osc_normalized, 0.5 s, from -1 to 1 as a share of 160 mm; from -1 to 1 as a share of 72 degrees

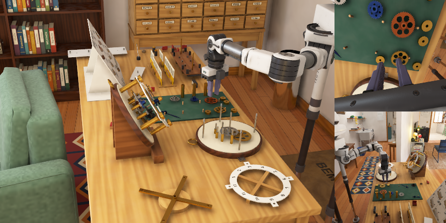R 638 -88 96, 0 0 -100, -90 -43 0, 25. Base. Camera 1077 1433 848, -14 -87 -48, -99 15 2

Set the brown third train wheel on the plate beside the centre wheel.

[-0.082, -0.423, -0.196, -0.001, 0.007, 0.007, 0.54, 0.000, 0.000, 0.000]
